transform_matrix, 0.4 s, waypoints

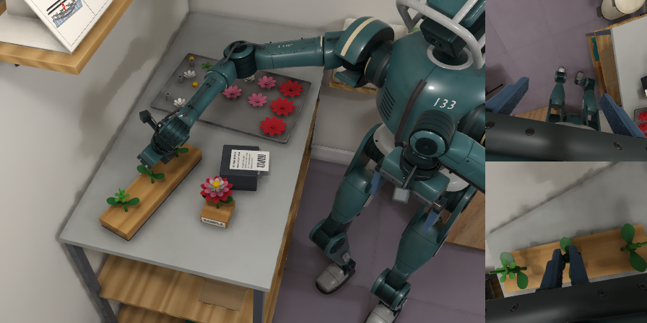R 575 -499 147, 15 -55 -82, -96 -26 0, 12. L 390 147 400, 0 0 -100, 0 -100 0, 110. Base. Camera 997 346 1197, -44 -47 -76, -73 68 0
right matrix: 0.217 -0.965 0.147 0.575 -0.794 -0.263 -0.548 -0.499 0.568 0.002 -0.823 0.147; gripper: 0.012
left matrix: 1.000 0.001 0.002 0.390 0.001 -1.000 -0.001 0.147 0.002 0.001 -1.000 0.400; gripper: 0.110
base: 0.000 0.000 0.000

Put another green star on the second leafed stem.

right matrix: 0.221 -0.965 0.143 0.575 -0.796 -0.263 -0.545 -0.499 0.564 0.006 -0.826 0.134; gripper: 0.000
left matrix: 1.000 0.001 0.001 0.390 0.001 -1.000 -0.001 0.147 0.001 0.001 -1.000 0.400
